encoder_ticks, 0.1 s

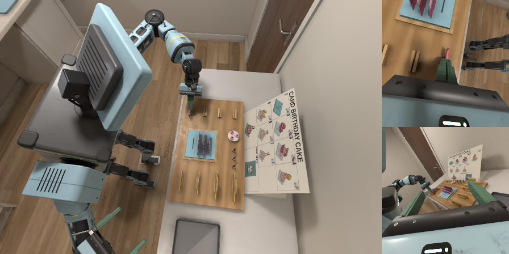R joints 28 40 63 139 -60 82 2, 312 -344 299, 64 77 -7, 74 -64 -22, 106. L joints -48 110 69 122 -63 54 -48, 417 213 69, 0 -59 -81, -100 -1 0, 1. Torso joints 397. Base. Camera 501 -273 898, -7 41 -91, 99 12 -3
2371,2505,2769,3629,1368,2979,2067,106,1503,3300,2836,3442,1330,2668,1497,1,397,0,0,2048

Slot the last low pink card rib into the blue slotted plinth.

2379,2523,2704,3617,1348,2974,2027,99,1530,3309,2846,3444,1348,2685,1519,0,397,0,0,2048
